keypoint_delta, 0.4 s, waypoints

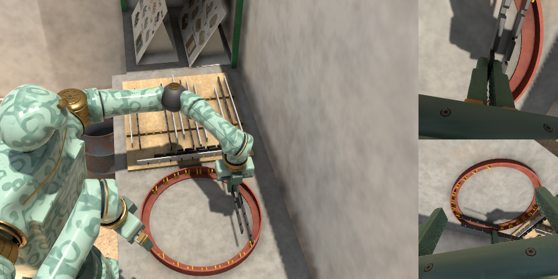R -158 864 501, 14 96 24, -80 -3 60, 110. L 106 1077 787, -1 100 0, 99 0 17, 5. Base. Camera 1176, 2 74 68, 100 -3 0

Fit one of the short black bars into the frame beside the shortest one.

R499501499500499500500499500 L503528460497500499507500501 B500500500
